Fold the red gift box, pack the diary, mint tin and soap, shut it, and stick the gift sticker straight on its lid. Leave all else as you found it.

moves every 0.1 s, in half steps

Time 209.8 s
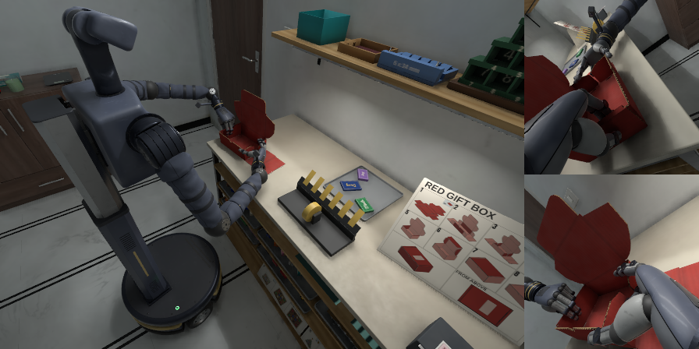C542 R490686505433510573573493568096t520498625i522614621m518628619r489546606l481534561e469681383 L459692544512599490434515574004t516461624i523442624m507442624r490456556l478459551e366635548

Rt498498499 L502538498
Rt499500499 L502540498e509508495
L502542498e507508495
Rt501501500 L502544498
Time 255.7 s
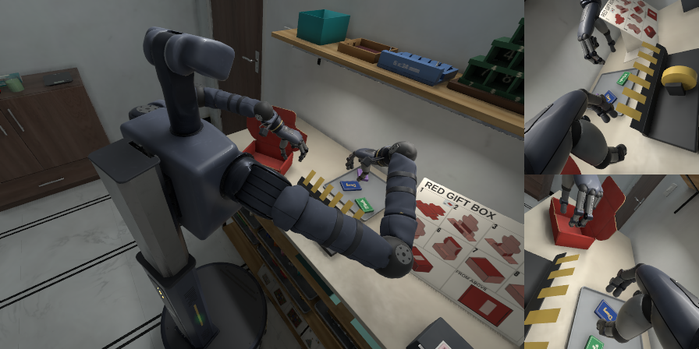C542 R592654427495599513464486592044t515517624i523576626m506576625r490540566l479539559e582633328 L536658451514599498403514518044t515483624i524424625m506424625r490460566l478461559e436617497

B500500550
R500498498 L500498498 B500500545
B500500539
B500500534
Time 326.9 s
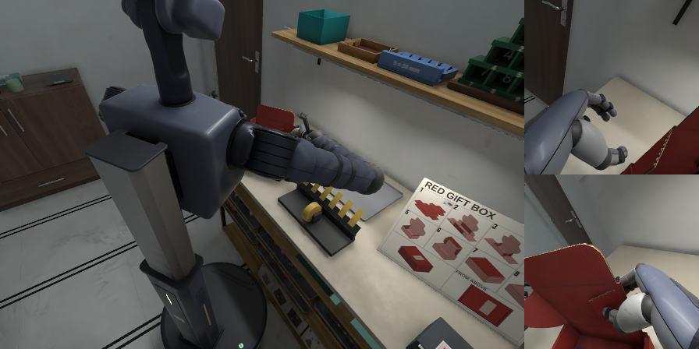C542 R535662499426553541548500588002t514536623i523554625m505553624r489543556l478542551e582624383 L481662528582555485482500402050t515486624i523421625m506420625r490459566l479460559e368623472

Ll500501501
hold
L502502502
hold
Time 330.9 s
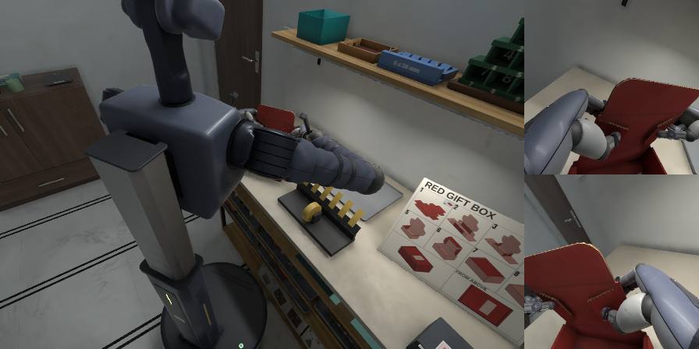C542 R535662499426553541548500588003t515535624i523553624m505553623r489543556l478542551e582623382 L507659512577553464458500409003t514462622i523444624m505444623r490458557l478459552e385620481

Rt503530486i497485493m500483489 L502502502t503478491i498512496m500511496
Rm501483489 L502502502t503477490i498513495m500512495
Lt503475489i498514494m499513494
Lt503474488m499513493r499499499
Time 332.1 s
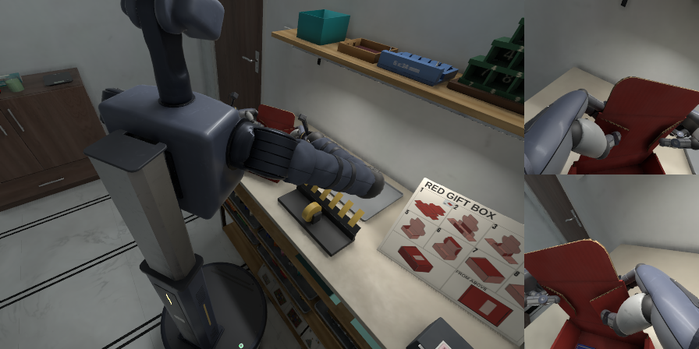C542 R533662496426553541548500587014t514531624i521560625m506559624r489543556l478542551e582625380 L507659512577552464458500409002t514462623i524444625m504445624r490457557l478459552e385620481

R491500483t501478500i501520499m500520500r500499504l500499503
R495498482t501468499i502529499m500534499r501498507l501498506
R508490483t502465497i502532498m501529500 Lt503472486i496516492m501515491l500499499
R521482481t501475498i502524500m501526500r500500503l500500503
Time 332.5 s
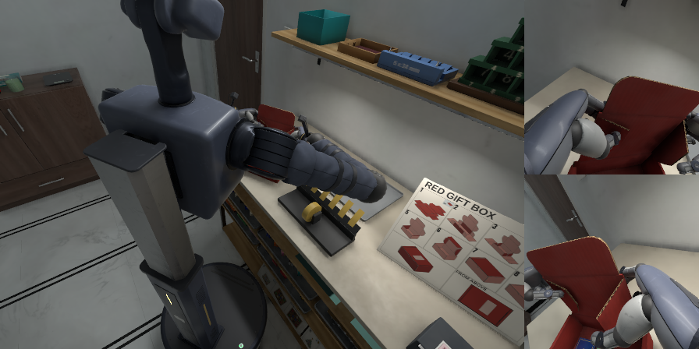C542 R533661492426553541548500588087t516494623i523595624m506595624r490540563l479539557e582626376 L507659512577552464458500409002t514462623i523444625m504445624r490457557l478458551e385620481

R545468475m500515501r500500502l500500502
R562456469t500497501m500508501r500500502
R570440467497498494500t499501501i500503500e537410466 Lt503473487r500500499
R565430474492494487500r500500502l501500501
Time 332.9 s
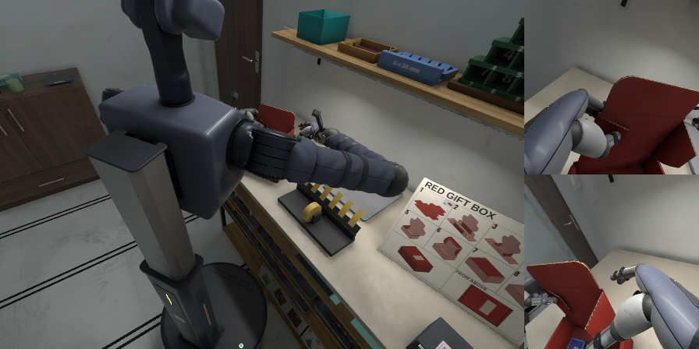C542 R546650486427556540548500588096t516487623i524605624m506606625r490541565l478539559e589612370 L507659512577552464458500409002t514462623i523444625m504445624r490457556l478458551e385620482

R552412494484490472500
R534400513478486461500
R522396527475484453500
R511404535473484451500
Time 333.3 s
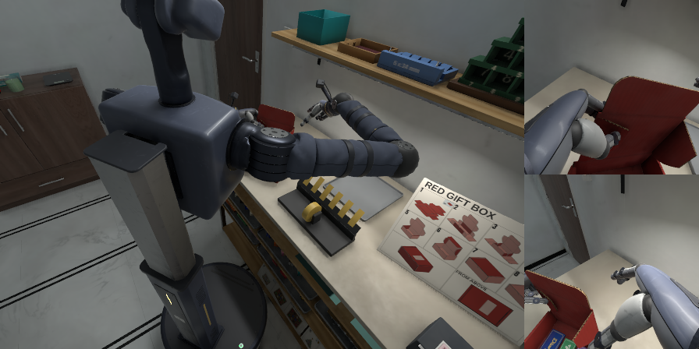C542 R554631488444580522539502592096t515488623i524606624m506606625r490541566l479539559e592599374 L507659512577552464458500409002t514462623i523444625m504445624r490457556l478458551e385620482

R481430551475486453500e480442608
R448460572477488457500e462446629 Lt502474487i498517492
R422488588478488463500e442458644
R409504592481490466500e425466638
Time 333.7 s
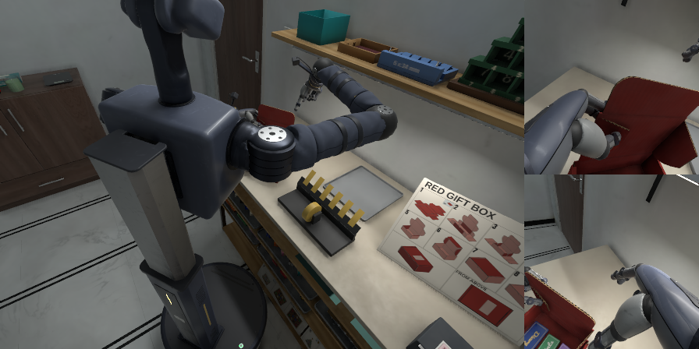C542 R543624502468595503531508595096t515488623i524606624m506606625r490541566l479539559e584588400 L507659512577552464458499409002t515463623i527445624m504445624r490457556l478458551e385620481

R404514591483490468500e408468633
R406514591485490468500
R406514591485492468500 L500504500
R412512586485492470500
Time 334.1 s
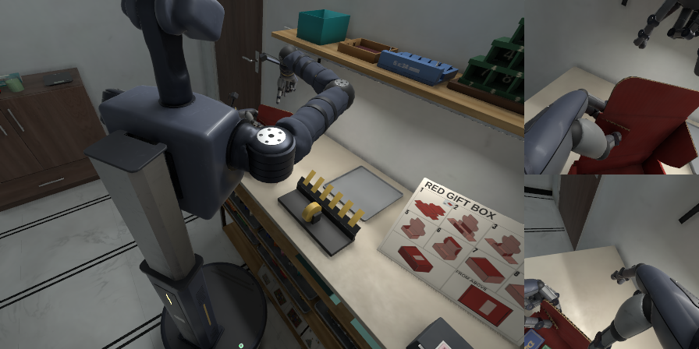C542 R525627521491599489527513595096t515488623i524606624m506606625r490541566l479539559e562582427 L507659512577552464458499409002t515463623i527445624m504445624r490457556l478458551e385621481

R443510553491494481500
R479506519
hold
hold
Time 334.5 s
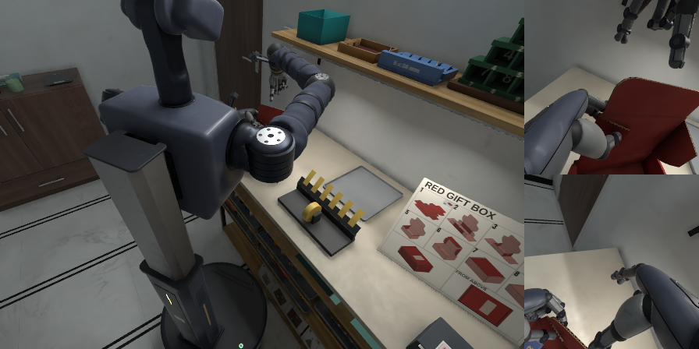C542 R520627525497599486526514596096t515488623i524606624m506606625r490541566l479539559e549581435 L507659512577552464458499409002t515463623i527445624m504445624r490457556l478458551e385621481

hold
Li493516492
R496502503
R498500502
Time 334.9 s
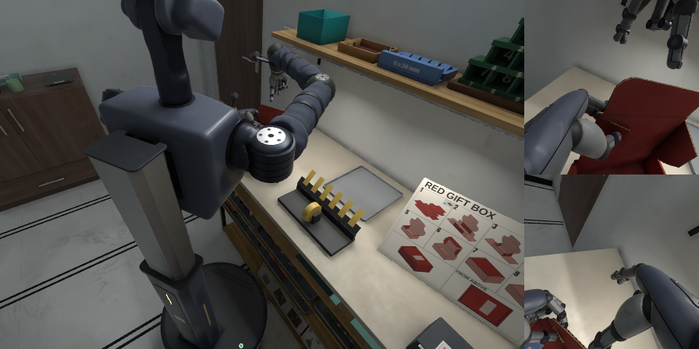C542 R520628525497599487526514596096t515488623i524606624m506606625r490541566l479539559e549581435 L508659512577552464458499409002t515463623i527445624m504445624r490457556l478458551e385621481

Li493517491
R500500502
hold
hold
Rt500510501i500489501m500492500
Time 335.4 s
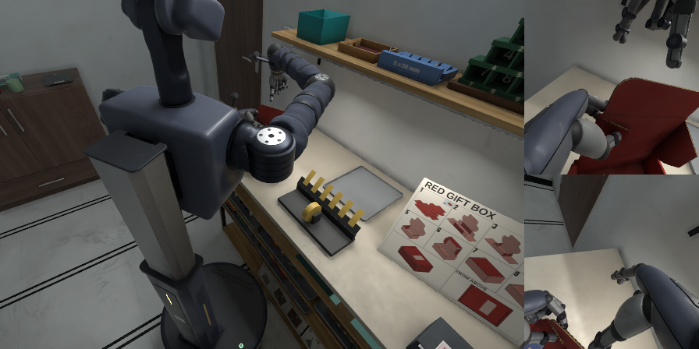C542 R520628526497599487526514596096t515488623i524605624m506606625r490541566l479539559e549581435 L508659512577552464458499409002t515463623i527446624m504446624r490457556l478458551e385621481

Rt500514501i500485501m500488500 Li492518491
Rt500514501i500487500m500488500
Ri500489500m500488500
Ri500495500m500489500
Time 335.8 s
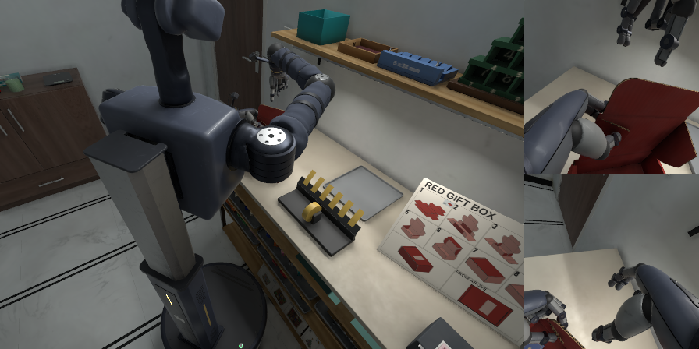C542 R520628526497599487526514596070t515504625i524587625m506590625r490541566l479539559e549581435 L508659512577552464458500409002t515463623i525446624m504445624r490457556l478458551e385621481

Rt500503498i500495500m500495500
Rt500498500i500499500
Rt500509500i500494500m500495499r500500499l500500499
Rt500503500i500499500m500498500r500499500l500500501
Rl500500501
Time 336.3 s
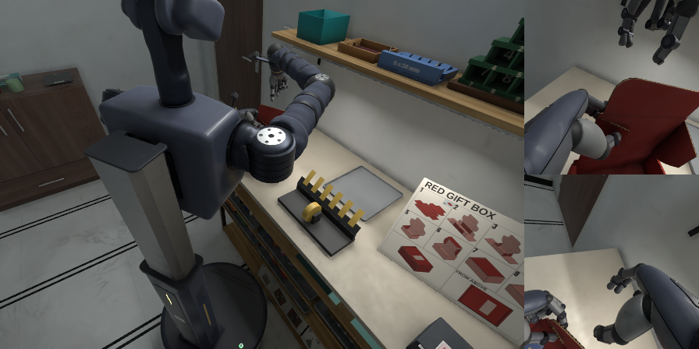C542 R520628526497599487526514596060t515508625i523582625m506584625r490541566l479539559e549581435 L508659512577552464458500409002t515463623i525446624m504445624r490457556l478458551e385621481

Rt499500500i500502500
Rt500501500
R502508498500504500500t500501500l500500499
R507524491500510500500
R506536487500510500500 Lt501473488i494519490m501515491
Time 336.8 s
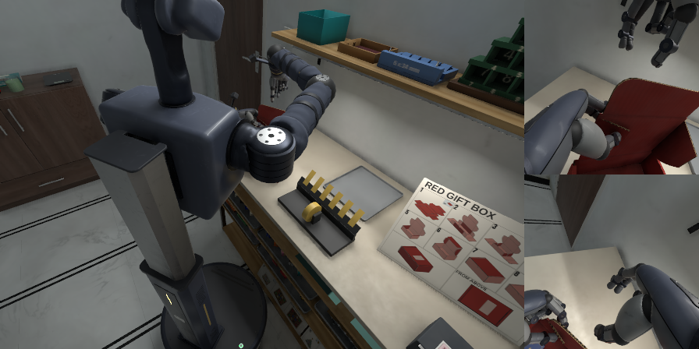C542 R520629525496599487528513595060t515509625i524584625m506584625r490540566l479539560e550582435 L508659512577552464458500409002t515463623i525446624m504445624r490457556l478458551e385621482

R500542488500506500500r500501500
R497534492e506506497
Re502500500 Lm503517490e500496500
hold
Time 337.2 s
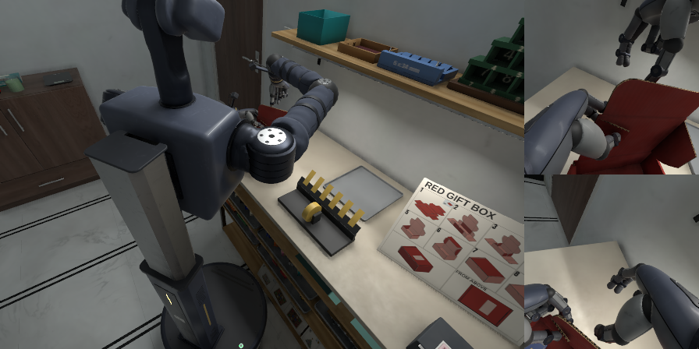C542 R520636523496599487532513594060t515509625i524584625m506584625r490540566l479539559e552584434 L508659512577552464458500409002t514463623i524446624m502446624r490457556l478458551e385620482

hold
Lt501472487m501514492
hold
Lm501515491
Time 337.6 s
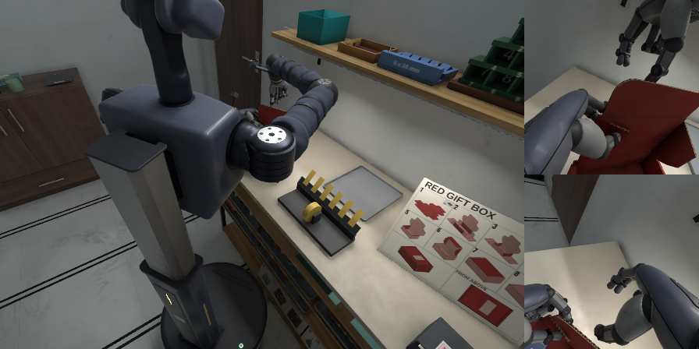C542 R520636523496599487532513594060t515509625i524584625m506584625r490540566l479539559e552584434 L508659512577552464458500409002t513463623i524446624m501446624r490457556l478458551e386620482

R502500500 Li495519490m504518489
R502498498 Lm502516490
Lm499512493
hold
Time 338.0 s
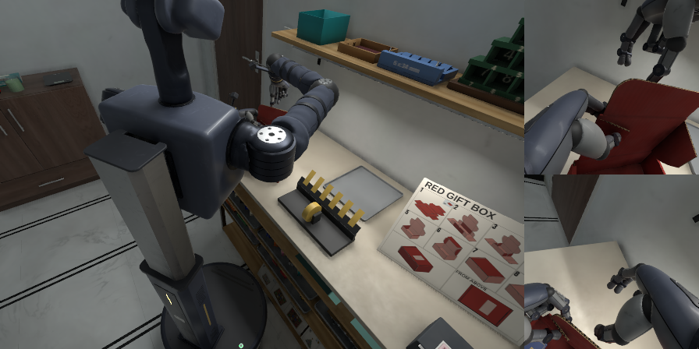C542 R520636523496599487532513594060t515509625i524584625m506584625r490540566l479539559e552584434 L508659512577552464458500409002t514463623i522446624m507446624r490457556l478458551e386620482

Li497518490m499511494
hold
R497500492
R491500481 Lm497509495
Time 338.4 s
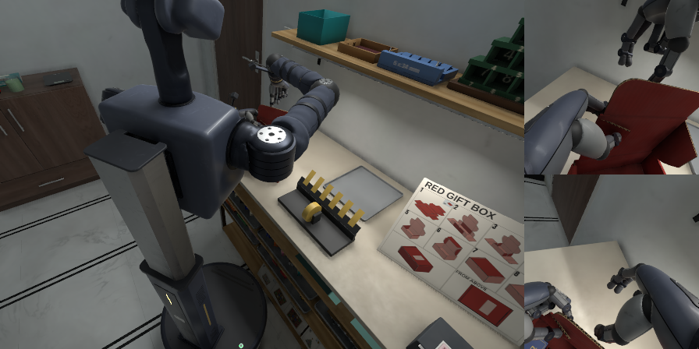C542 R520636521496599487532513594060t515509625i524584625m506584625r490540566l479539559e552584433 L507659512577552464458499409002t515464623i524446624m509446624r490457556l478458551e386620482

R486498474502500500500
R486498472504500499500
R483504470504500499500 Lt501472487m498511494
R483508468504500499500t500497500
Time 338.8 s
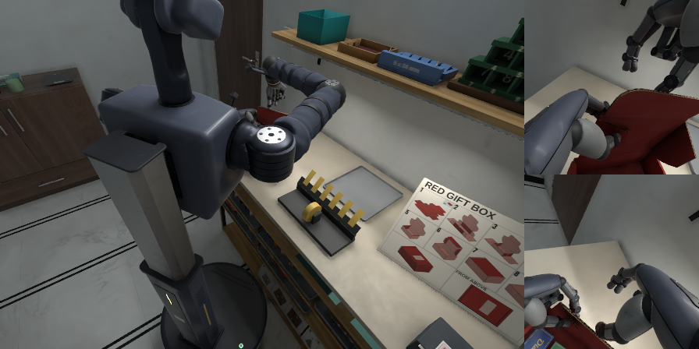C542 R516635515497599490532510594056t515513624i524584625m506584625r490540566l479539559e557584431 L507659511577552464458499409003t513464623i524447623m505446624r490457556l478458551e385620482

R483516470504500497500t500495500 Lm499513493
R486522472504500497500t501494500
R486526476504500499500t501493500e511500492 Lt504471487i496516492m500514492
R489526479504500499500t501492500e511506492
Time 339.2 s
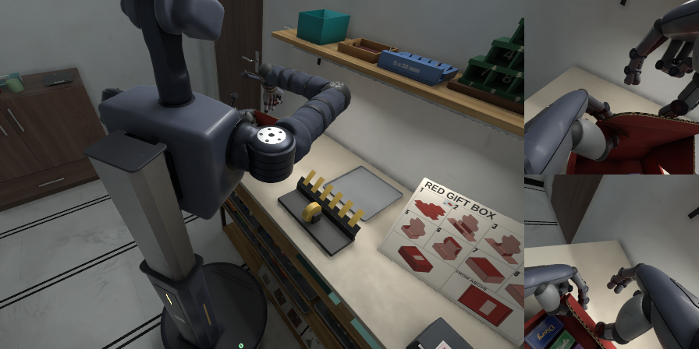C542 R513639510498600494532506594056t515513624i524584625m506584625r490540566l479539559e560584428 L507659511577552464458499409002t509465623i522451622m505445624r490457556l478458551e385620482

R491526483508500497500t500492500e511512492 Lt508469486i497512493
R492526485510500497500t500491500e507510495
R494526487510500497500e507510495 Lt511468486i498509495m500516491
R494524489508500497500t500491499
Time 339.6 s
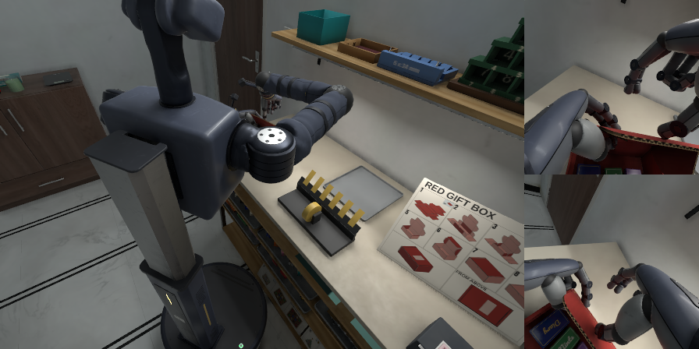C542 R512643508500600501532499595058t515511624i524584625m506584625r490540566l479539559e562586427 L507660511577553464458499409002t506466623i521454620m504444625r490457556l478458551e385621482

R497518492 Lt514467486i499506497m500518490
Lt516468486i500504498m502519488
Rt500491500 Lt517466484
Lt516467485i499505498m499517490
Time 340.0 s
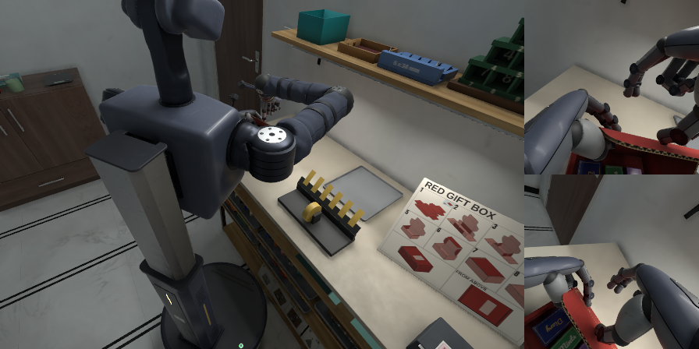C542 R512644507501600502532498595059t515510624i524584625m506584625r490540566l479539559e562587427 L507660511577553464458499409001t506465623i522454620m506444625r490457556l478458551e385621481

R500502498
R505488505t500491500 L499492506t518467485m499518489
R512468510 L499492506
R509444509502500500500t500491500 L499494504t518466484
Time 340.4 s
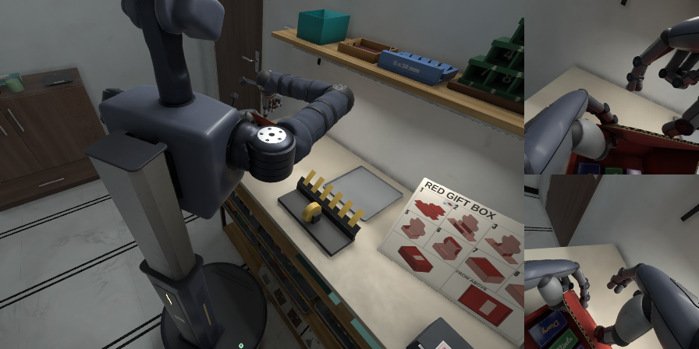C542 R514640509501600502532498595063t514506624i524584625m506584625r490540566l479539559e562585427 L507659512577552464458500409001t508465623i522452622m508444625r490457556l478458551e385620482

R500428500504502501500
R490434487515512506500t501497500 Lt516468484i498508495m497517490
R485454478526522508500t501499500e512482488
R484474476530526510500t500505500 Lt513472487m498516490
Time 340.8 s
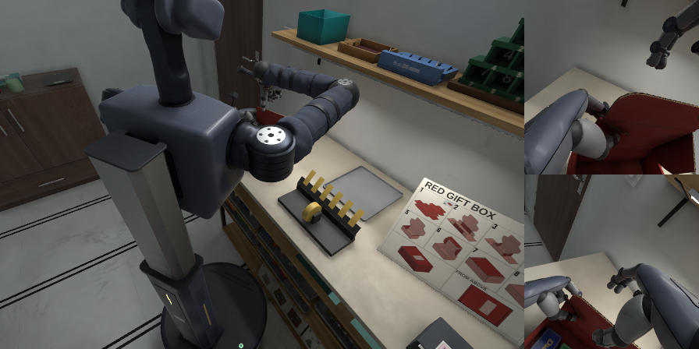C542 R512628507498599512540490591067t515502624i524584625m506584625r490540566l479539559e564580425 L507659512577552464458500409002t512463623i522448623m505444625r490457556l478458551e385620482

R487488480530526510500t500506500 Lt513471486i498512494m499518489
R487498482528524510500t500506500 Lt512470485i498513493m501519488
R487498484526524508500
R487500482526524508500 Li496515493m499517490
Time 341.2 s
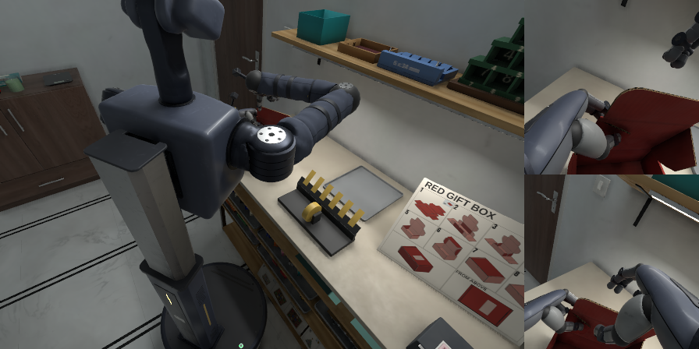C542 R508626503495593536559474576060t515509624i524584625m506584625r490540566l479539559e565583424 L507659512577552464458500409002t514464623i524448623m506445624r490457556l478458551e385620482

R485500482524520509500
R490500489515512506500
Li497514493m500518489
hold
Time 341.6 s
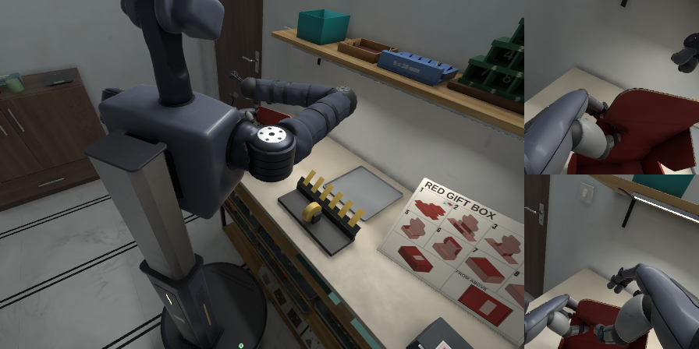C542 R507626501495589545566469569060t515509624i524584625m506584625r490540566l479539559e564586425 L507659512577552464458500409003t513464623i520447623m505445624r490457556l478458551e385620482

Li499513494
R503500504498498500500t500505500i500496500m500496500 Li501511495
R512504512489484508500t500512500i500488500m500488500
R522510523478470517500t500512500i500488500m500488500e537496464 Li498513494
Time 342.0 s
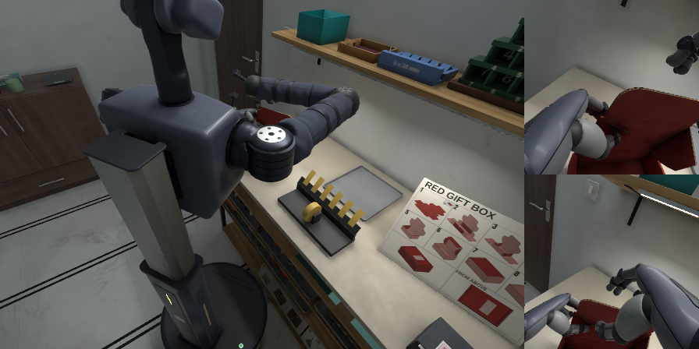C542 R508627503489592539561475575045t515516624i524576626m506577625r490540566l479539559e566586424 L507659512577552464458500409003t514464623i521447623m505445624r490457556l478458551e385620482

R524524523480470517500t500511500i500493500m500490500e535504466
R517536518488480512500t500508499i500496499m500496499r500500499e519516481
R508550511493490507500t500499500i500497500m500497500r499500500e507524493 Lt510470486i500512495
R505550507t500503499i500497499m500497499
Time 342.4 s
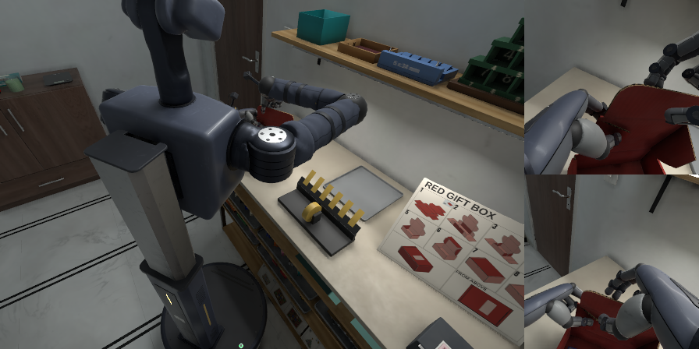C542 R510635506477593528552487584031t515523624i524570625m506570625r490540566l479539559e570588419 L507659512577552464458500409003t515464623i520446624m505445624r490457556l478458551e385620482

R503532504t501515496i499491498m500491497r500500498l500500498
Rt500503500i500499500m500498500r501500500l501500500
R500502500t501510498i500495499m500496499r500500498l501500499 Lt508470486i499513494
Rt499491502i501504501m500505502r500500501l500500501
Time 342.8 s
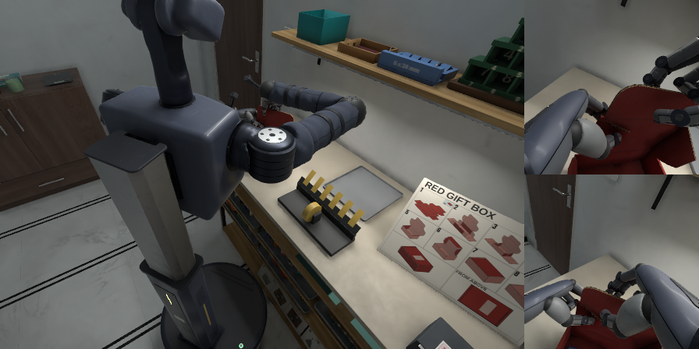C542 R511638506478593529552487584017t516533622i523565624m506565624r490540565l479539558e570591419 L507659512577552464458500409003t515464623i521447624m505445624r490457556l478458551e385620482

Rt499498502i500499501m500498501l500500501
Rt499498502i500499501
Rt500503501m500496501
Rt500505500i500496500m500495500 Lt507470486
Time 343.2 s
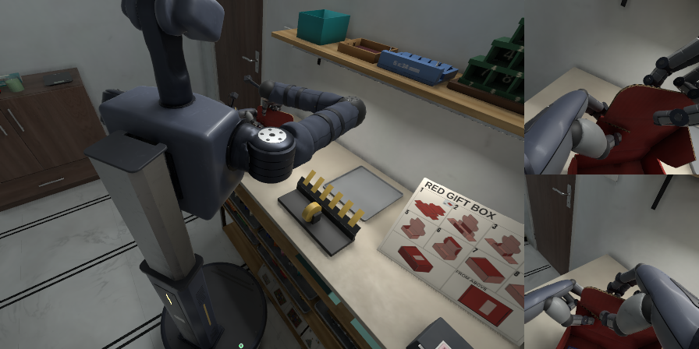C542 R511638506478593529552487584018t515531624i523564625m506563626r490540565l479539559e570591419 L507659512577552464458500409003t515464623i521447624m505445624r490457556l478458551e385620482

Rt500505500i500496500m500495500
Rt500505500i500496500m500499499
Rt500504500i500495500
Rt500504500i500501500
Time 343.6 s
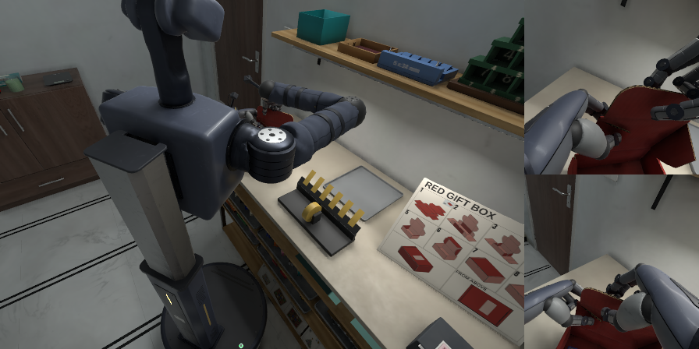C542 R511638506478593529553487584010t515536624i524560626m506562625r490540566l479539559e570591419 L507659512577552464458500409003t514464623i521447624m505445624r490457556l478458551e385620482

Rt500505500i500501500
hold
Rt500505500
Rt500504498i500497499m500498499 Lt506470486
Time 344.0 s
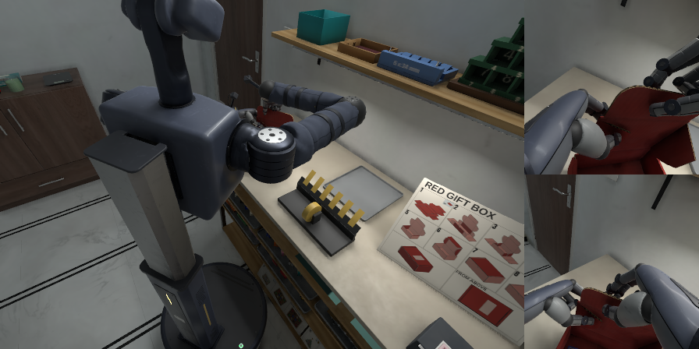C542 R511638506478593529552487584006t515541625i524562626m506562625r490540566l479539559e570591419 L507659512577552464458500409003t514464623i521447624m505445624r490457556l478458551e385620482

Rt501514494i499491497m499493497r500500498l500500498
Rt503524488i498485495m499487495r500500497
Rt503524487i497485494m499486494r500500497l501500497
Rm500488495r500500497
Rt503520490i498488496m500490496r500500497l501501498
Rt503518491i499489496m500491496r500500497l501500498
